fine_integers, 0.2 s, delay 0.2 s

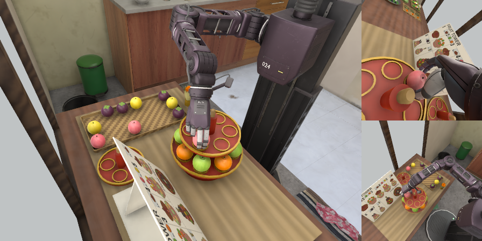R 543 44 194, -7 -2 -100, 71 70 -7, 56, tips 13 5 104, 20 73 105, 6 73 105, -8 34 52, -19 34 48. Base. Camera 903 325 659, -51 -53 -67, -75 66 6
54326,4450,19364,-11846,-28444,785,5550,1281,498,10429,2031,7299,10530,578,7318,10483,-819,3435,5200,-1855,3374,4767,0,0,0

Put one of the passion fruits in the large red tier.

54499,4462,21937,-11856,-28437,795,5517,1298,464,10429,2028,7231,10495,573,7319,10475,-817,3419,5431,-1796,3310,4976,-3,2,0
